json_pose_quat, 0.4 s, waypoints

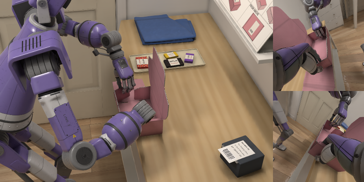R 380 -115 772, 0 0 -100, -2 100 0, 5, tips 15 37 124, 21 57 125, 4 57 124, -13 57 122. L 375 125 817, 0 0 -100, -42 91 0, 17, tips 15 -31 124, 21 -63 125, 4 -63 125, -12 -65 122. Base. Camera 143 -1427 2023, 15 78 -61, 98 -18 0
{"right": {"position": [0.380, -0.115, 0.772], "rotation": [0.001, 0.011, -1.000, 0.000], "gripper": 0.005, "thumb": [0.015, 0.037, 0.124], "index": [0.021, 0.057, 0.125], "middle": [0.004, 0.057, 0.124], "ring": [-0.013, 0.057, 0.122]}, "left": {"position": [0.375, 0.125, 0.817], "rotation": [0.001, 0.213, -0.977, -0.001], "gripper": 0.017, "thumb": [0.015, -0.031, 0.124], "index": [0.021, -0.063, 0.125], "middle": [0.004, -0.063, 0.125], "ring": [-0.012, -0.065, 0.122]}, "base": [0.000, 0.000, 0.000]}

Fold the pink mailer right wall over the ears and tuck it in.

{"right": {"rotation": [0.000, 0.010, -1.000, 0.000], "gripper": 0.000, "thumb": [0.016, 0.048, 0.120], "index": [0.020, 0.050, 0.122], "middle": [0.004, 0.050, 0.121]}, "left": {"position": [0.376, 0.121, 0.805], "rotation": [0.002, 0.165, -0.986, -0.001], "gripper": 0.006, "thumb": [0.015, -0.036, 0.124], "index": [0.021, -0.058, 0.125], "middle": [0.004, -0.056, 0.125], "ring": [-0.012, -0.057, 0.122]}, "base": [-0.001, 0.000, 0.000]}
